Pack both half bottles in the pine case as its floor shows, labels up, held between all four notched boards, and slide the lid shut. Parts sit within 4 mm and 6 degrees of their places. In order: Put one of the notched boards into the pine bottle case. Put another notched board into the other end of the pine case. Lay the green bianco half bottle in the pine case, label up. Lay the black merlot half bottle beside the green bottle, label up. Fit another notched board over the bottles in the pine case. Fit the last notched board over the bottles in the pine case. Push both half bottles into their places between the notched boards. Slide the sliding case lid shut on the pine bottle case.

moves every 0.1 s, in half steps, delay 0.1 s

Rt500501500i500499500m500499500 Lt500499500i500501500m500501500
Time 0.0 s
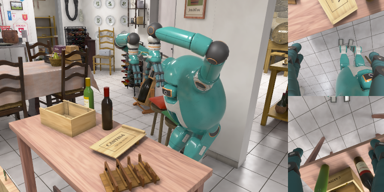C519 R484590594500600500544500410126t500425646i512574647m488574647e457546663 L512576526501600500455500589126t500575645i512426647m488426647e575534489

R502492508t500509500i500491500m500491500 L500506491500496500500t500491500i500509500m500509500
R505480520t500512500i500488500m500488500 L500514476500488500500t500488500i500512500m500512500
R510464535t500511500i500489500m500489500 L499520461500480500500t500489500i500511500m500511500
R512448550t500508499i500490499m500490499 L501526449500474500500t500492500i500511500m500511500
R512446550t500507500i500489500m500489500 L500532443500470500500t500493500i500511500m500511500
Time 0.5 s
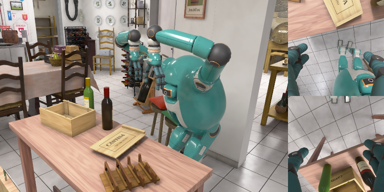C519 R485585600500600500544500410107t500437646i512561647m488561647e458544667 L512579519501600500446500584107t500563646i512439647m488438647e577536488

R510460540502498499500t500506500i500489500m500489500 L499532441500468500500t500494500i500511500m500511500
R506478522t500506500i500488500m500488500 L499532441500468500500t500494500i500511500m500511500
R502492508t500507500i500489500m500489500 L499532441500470500500t500494500i500511500m500511500
Rt500508500i500489500m500489500 L499532441500470500500t500493500i500511500m500511500
Rt500508500i500488500m500488500 L500530443498470501500t500492500i500511500m500511500
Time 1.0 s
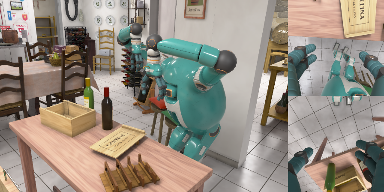C519 R487577607500600500545500411080t500447646i512544647m488544647e461541674 L512588503501600500424500565081t500554646i512455647m488455647e582542484

Rt500509500i500488500m500488500 L498530444498470501500t500491500i500512500m500512500
Rt500509500i500495500m500495500 L497532442500470500500t500491500i500512500m500512500e512508497
Rt500509500i500495500m500495500 L499532441500470500500t500491500i500512500m500512500
Rt500510500i500497500m500497500 L500530443500470500500t500491500i500513500m500513500
Rt500502499i500496499m500496499 L500532443500470500500t500489500i500513500m500513500
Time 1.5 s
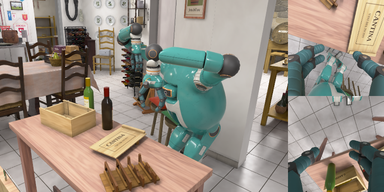C519 R487577607500600500545500411056t500460646i512533647m488533647e461541674 L511596487501600500409500541052t500541646i512472647m488472647e585546482

Rt500513497i500488497m500488497 L499532441498470501500t500488500i500511500m500511500
Rt500503500i500499500m500499500 L499532441498470501500t500487499i500506499m500506499
Rt500512498i500493499m500493499 L500532443500470500500t500487499i500504499m500504499
Rt500499501i500505501m500505501 L500530443500470500500t500493500
Rt500499501 L499530441500470500500t500493498i500507498m500507498
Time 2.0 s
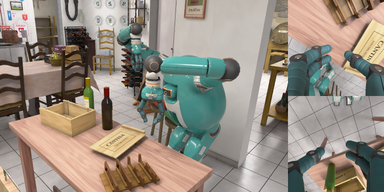C519 R487577607500600500545500411037t500471644i512526646m488526646e461541674 L511605471501600501401501513022t500523645i512484646m488484646e586549481

Ri500505501m500505501 L497532442498470501500t500497500i500501500m500501500
L498532444498470501500t500494498i500503499m500503499
L500532443500470500500t500486495i500508497m500508497
L500532443500470500500t500499500i500499500m500499500e479504499
L499532441498468501500t500495499i500504499m500504499e478502499
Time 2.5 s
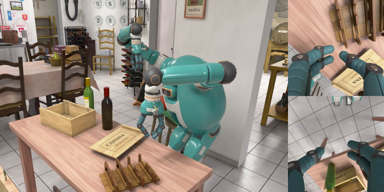C519 R487577607500600500545500411045t500468646i512530647m488530647e461541674 L511614455501600501401501484004t500512642i512490644m488490644e582552480

L497530442499470503500t500505503i500494502m500494502
L500534447501472502500i500495502m500495502
L500536453500476500500t500504502
L499536465500482500500
L498534481500490500500
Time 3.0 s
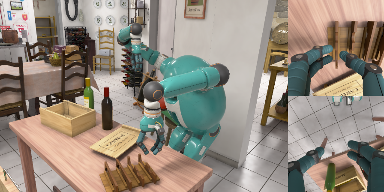C519 R487577607500600500545500411045t500468646i512530647m488530647e461541674 L511623441500600500409500460013t500516645i512485646m488485646e576555479

L499524494
L500510500
hold
hold
L500502500
L498510505
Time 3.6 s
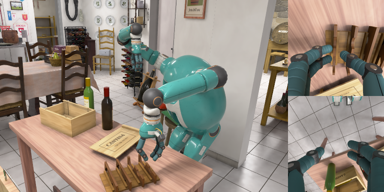C519 R487577607500600500545500411045t500468646i512530647m488530647e461541674 L511627440500600500410500457014t500516645i512485647m488485647e574557479

L497520512
L495534518498500501500
L493542519
L493540514
L497534508499500498500
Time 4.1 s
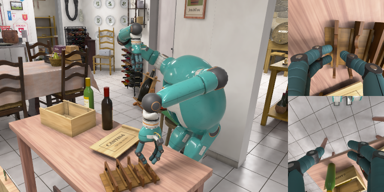C519 R487577607500600500545500411045t500468646i512530647m488530647e461541674 L510633443500600500410500457014t500516645i512485647m488485647e574558478

L500528504
L498524501500500500500
L500514500
hold
hold
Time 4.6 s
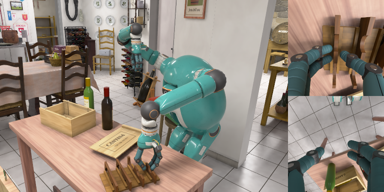C519 R487577607500600500545500411045t500468646i512530647m488530647e461541674 L509641444500600500410500457014t500516645i512485647m488485647e573561478

Lt500496500i500504500m500504500
Li500505500m500505500
Lt500495500i500505500m500505500
Lt500495500i500505500m500505500
Lt500498500i500505500m500505500
Li500502499m500502499
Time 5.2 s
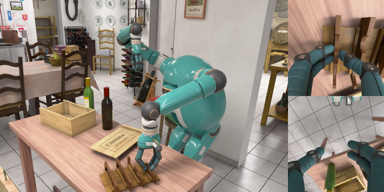C519 R487577607500600500545500411045t500468646i512530647m488530647e461541674 L509641444500600500410500457005t500512646i512489647m488489647e573561478

Lt500494497i500504498m500504498
Lt500490495i500507496m500506496
Lt500489495m500507497
Li500508497m500508497
hold
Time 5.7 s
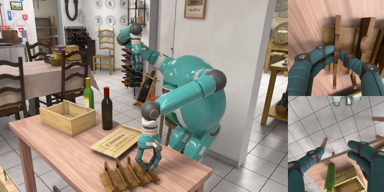C519 R487577607500600500545500411045t500468646i512530647m488530647e461541674 L510641444500600500410500457003t500511645i512490646m488490646e573561478

hold
L500486500
L499468503
L500448513500504500500
L500438529500510500500
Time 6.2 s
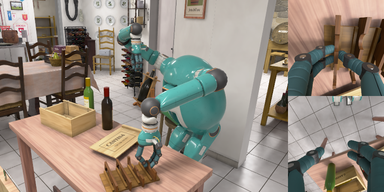C519 R487577607500600500545500411045t500468646i512530647m488530647e461541674 L509637445500600499410500457003t500511645i512490647m488491646e574560478

L500446562502522499500e525472506
L500462590501532497500
L499472598501534497500
L498476587503530496500
L499484564503522496500
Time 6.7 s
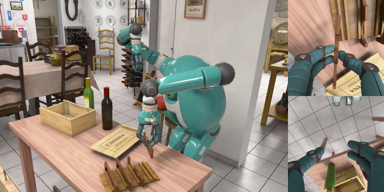C519 R487577607500600500545500411045t500468646i512530647m488530647e461541674 L509625464501600500402501480003t500511645i512490647m488491646e581554479

L500490542502516499500
L500496520
L501498506
L500500500502500499500
hold
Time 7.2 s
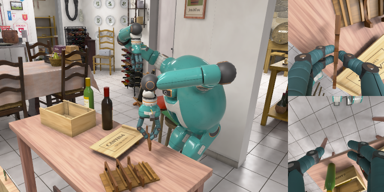C519 R487577607500600500545500411045t500468646i512530647m488530647e461541674 L509623472502600501401502490003t500511645i512490647m488491646e582553480

hold
hold
B504497500
B512493500
B522488501
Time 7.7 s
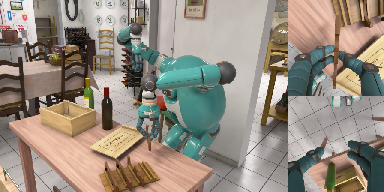C519 R486577607500600500545500411045t500468646i512530647m488530647e460541674 L509623472502600501401502490003t500511645i512490647m488491646e581553480

B530483501
B537478501
B544474501
B549471501
B553468501
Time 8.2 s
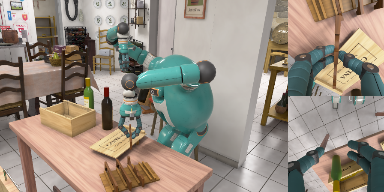C519 R464577608500600500545500411045t500468646i512530647m488530647e440541675 L487623474502600501401502489003t500511645i512490647m488491646e562553481

B557467501
B558466501
B558466501
B557466501
B555468501
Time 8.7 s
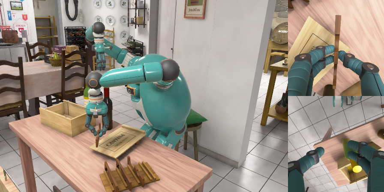C519 R427577610500600500545500411045t500468646i512530647m488530647e404541677 L451623476502600501401503489003t500511645i512490647m488491646e527553483

B551470501
B546473501
B540477501
B533481501
B525485501
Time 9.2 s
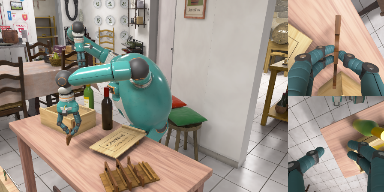C519 R399577612500600500546500411045t500468646i512530647m488530647e373541678 L423623477503600501401503489003t500511645i512490647m488491646e496553485

B516490500
B507496500
hold
hold
hold
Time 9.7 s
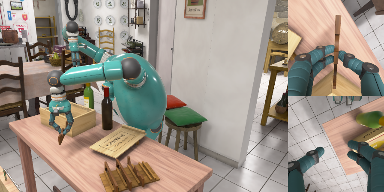C519 R391577612500600500546500411045t500468646i512530647m488530647e364541678 L415623478502600501401503489003t500511645i512490647m488491646e487553486

hold
hold
hold
hold
L501490511500504500500
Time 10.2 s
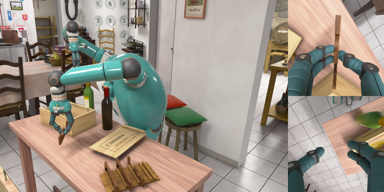C519 R391577612500600500546500411045t500468646i512530647m488530647e364541678 L415623478502600501401503489003t500511645i512490647m488491646e488553486

L498478525500510500500
L498462543502520499500
L498452563504528498500
L497450583504534498500
L495458597503536496500
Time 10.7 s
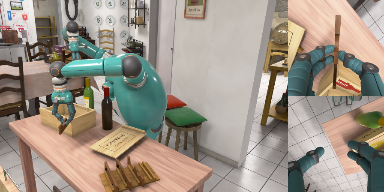C519 R391577612500600500546500411045t500468646i512530647m488530647e364541678 L415614489503600502400503505003t500511645i512490647m488491646e488551487

L494474606503538496500
L494488611504538498500e469478510
L495494613505536497500e464476512
L495498608505534497500e456478514
L495504599504532498500e455484512
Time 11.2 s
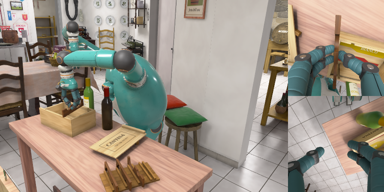C519 R391577612500600500546500411045t500468646i512530647m488530647e364541678 L414609518507600504408505539003t500511645i512490647m488491646e481545489

L495508584504528500500e458486513
L496520553504516500500
L498526523502506499500
L500520504
hold
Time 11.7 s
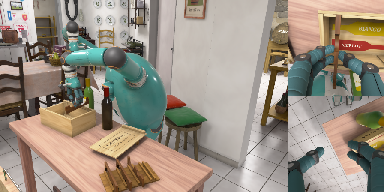C519 R391577612500600500546500411045t500468646i512530647m488530647e364541678 L413613534508600504416505555003t500511645i512490647m488491646e471543492

L499500498501500502500
L500498500
L500500500
L498504501
L496510502500502500500
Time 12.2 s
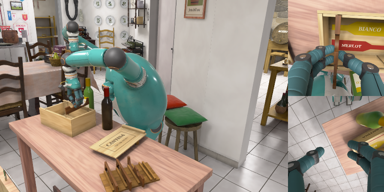C519 R391577612500600500546500411045t500468646i512530647m488530647e364541678 L413614534508600505416504555003t500511645i512490647m488491646e471543492

L497512504
L499512503
L498512501
L500510500
L502508499500498500500
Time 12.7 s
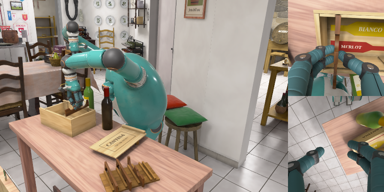C519 R391577612500600500546500411045t500468646i512530647m488530647e364541678 L412617535508600505417504555003t500511645i512490647m488491646e470544491

L501506497500496500500
L498506496
L496506497496500502500
L497508499495500504500
L501508502495500504500
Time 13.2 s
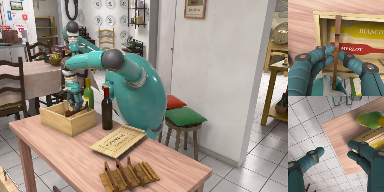C519 R391577612500600500546500411045t500468646i512530647m488530647e364541678 L412619534507600503416504554003t500511645i512491647m488491646e470545491

L503506501495502503500
L503506501496504502500i500509496
L502506499
L500506500498500501500
L501508502496498502500
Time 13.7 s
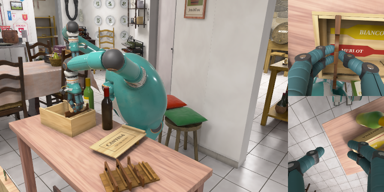C519 R391577612500600500546500411045t500468646i512530647m488530647e364541678 L413620534505600501417504556003t500511645i512491646m488491646e470545491

L500510504
L501510502498500501500
L502510499
L502510499498500501500
L500510500
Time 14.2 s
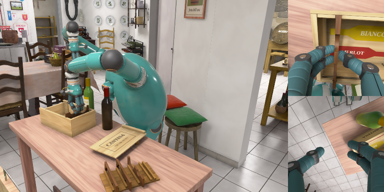C519 R391577612500600500546500411045t500468646i512530647m488530647e364541678 L413623534504600498416504555003t500511645i512491646m488491646e469546491

hold
hold
hold
L499510503495500494500
L497522504491500486500
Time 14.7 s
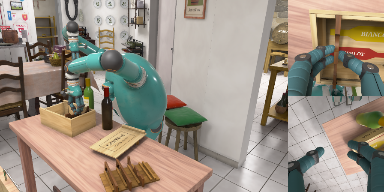C519 R391577612500600500546500411045t500468646i512530647m488530647e364541678 L413624534504600497416505555003t500511645i512491646m488491646e468546491

L495532503488500479500e439498522
L496538502485500476500e431500528
L496542502485500476500
L496542502485500476500
L496540502485500478500
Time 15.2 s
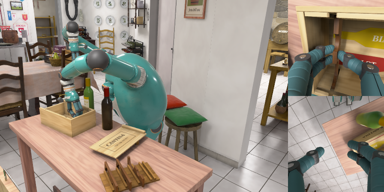C519 R391577612500600500546500411045t500468646i512530647m488530647e364541678 L412634535524596485420528553003t500510645i512490647m488490647e452547497

L497536504487500482500
L499528503492500488500t500492497m500510495
L500520500
L499512498
hold
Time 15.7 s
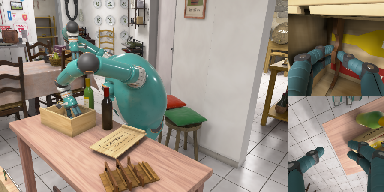C519 R391577612500600500546500411045t500468646i512530647m488530647e364541678 L412641535534591478424541550003t500510644i512489647m488489647e440552503

L500502500
hold
Lt500495499i500508497m500508497
Lt500498500i500503499m500503499
Lt500501500i500499500m500499500
Lt500502500i500498500m500498500
Lt500504500i500497500m500497500
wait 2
Li500499499m500499499
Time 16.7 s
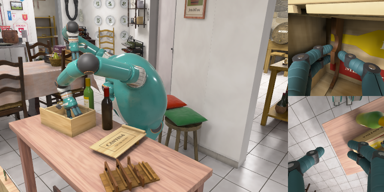C519 R391577612500600500546500411045t500468646i512530647m488530647e364541678 L412642535534591478424541550010t500513644i512486647m488486647e440552503

Lt500501501
Lt500502501
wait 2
L498484501
L497466504
L495448504
L495434503t500501500e516466506
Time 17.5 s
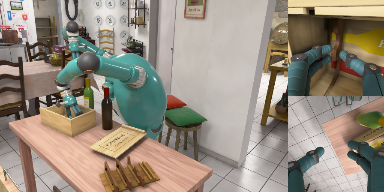C519 R391577612500600500546500411045t500468646i512530647m488530647e364541678 L412638535534591477424541550013t500515645i512485646m488485646e441550503

L502418495501494502500e533456500
L515414480500488504500e554456488
L542432452501478511500
L566456428500470515500
L577470414499466516500
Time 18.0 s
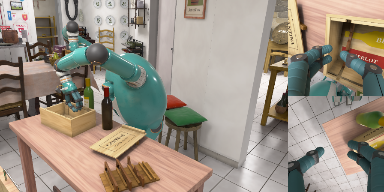C519 R391577612500600500546500411045t500468646i512530647m488530647e364541678 L415618530532593481418537543014t500516645i512485646m488485646e454541499

L577470414499464516500
L576470416499464516500
L577470415499464516500
L577470415499464516500
L577470415499464516500
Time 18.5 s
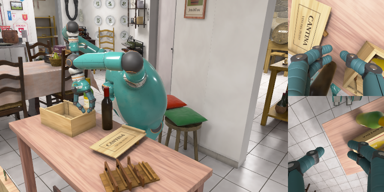C519 R391577612500600500546500411045t500468646i512530647m488530647e364541678 L435610507521597490403522512014t500516645i512485646m488485646e494548488

L577474415501464517500
L578480417501464517500
L577494415500462515500
L577510414502462514500
L577522415505466511500
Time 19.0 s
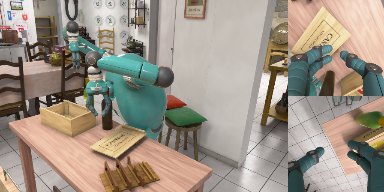C519 R391577612500600500546500411045t500468646i512530647m488530647e364541678 L456604484507600496403506478014t500516645i512485646m488485646e525563492

L576530416504472509500e556516536
L574534417501482506500
L573534420499490503500
L572536418
L574536417500500500500
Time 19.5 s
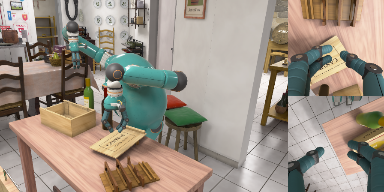C519 R391577612500600500546500411045t500468646i512530647m488530647e364541678 L476612461500600500410500457014t500516645i512485646m488485646e539568501

L572536418
L570536419
L563536427
L554538440
L531538463
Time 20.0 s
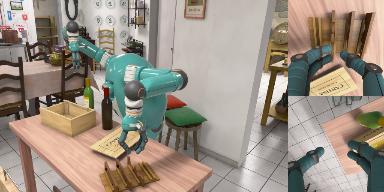C519 R391577612500600500546500411045t500468646i512530647m488530647e364541678 L496622439500600501410500457014t500516645i512485646m488485646e539567501

L512534483e496506497
L502520495e503512501
Le503506501
hold
hold
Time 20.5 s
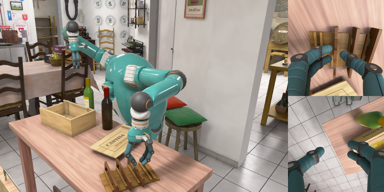C519 R391577612500600500546500411045t500468646i512530647m488530647e364541678 L501629434500600500410500457014t500516645i512485646m488485646e537568499

L493512510
L490528520
L489538523
L490542520
L494540511
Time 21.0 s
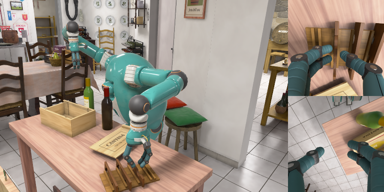C519 R391577612500600500546500411045t500468646i512530647m488530647e364541678 L499634437500600500410500457014t500516645i512485646m488485646e539568501

L497534504
L498520501
hold
hold
Lt500496500i500504500m500504500
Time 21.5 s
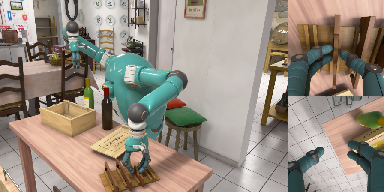C519 R391577612500600500546500411045t500468646i512530647m488530647e364541678 L498641439500600500410500457014t500516645i512485646m488485646e539568500

Li500505500m500505500
Lt500496500
Lt500495500i500505500m500505500
Li500505500m500505500
Lt500499500i500501500m500501500
Lt500496498i500504498m500504498
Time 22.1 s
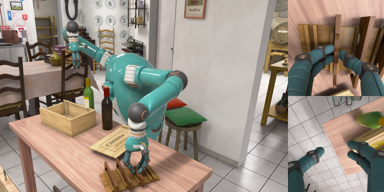C519 R391577612500600500546500411045t500468646i512530647m488530647e364541678 L498641439500600500410500457005t500512646i512490647m488490647e539568500

Lt500492495i500507496m500506496
Lt500489495i500508496m500508496
L500500500
Li500508497m500508497
hold
